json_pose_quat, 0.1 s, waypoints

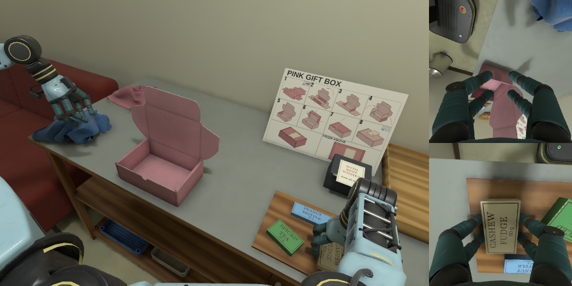R 485 -536 22, 0 0 -100, -6 100 0, 50, tips 19 -32 131, 19 34 131, -19 34 131, -19 -32 131. L 431 255 186, 19 -38 -91, 90 44 0, 26, tips 19 21 131, 19 -21 131, -19 -21 131, -19 21 131. Base. Camera 63 -389 614, 70 34 -63, 48 -88 5
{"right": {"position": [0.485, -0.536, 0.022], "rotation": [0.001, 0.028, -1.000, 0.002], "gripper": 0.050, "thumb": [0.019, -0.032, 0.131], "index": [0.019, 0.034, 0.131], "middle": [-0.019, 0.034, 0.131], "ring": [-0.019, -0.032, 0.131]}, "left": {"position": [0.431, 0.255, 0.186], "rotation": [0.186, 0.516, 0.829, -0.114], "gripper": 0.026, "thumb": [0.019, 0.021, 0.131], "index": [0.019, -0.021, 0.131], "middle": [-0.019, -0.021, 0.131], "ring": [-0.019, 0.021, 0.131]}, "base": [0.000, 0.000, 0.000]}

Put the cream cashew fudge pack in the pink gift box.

{"right": {"position": [0.485, -0.535, 0.068], "rotation": [0.000, 0.031, -1.000, -0.002], "gripper": 0.036, "thumb": [0.019, -0.020, 0.128], "index": [0.019, 0.013, 0.126], "middle": [-0.019, 0.013, 0.126], "ring": [-0.019, -0.013, 0.126]}, "left": {"position": [0.430, 0.256, 0.185]}, "base": [0.000, 0.000, -0.001]}
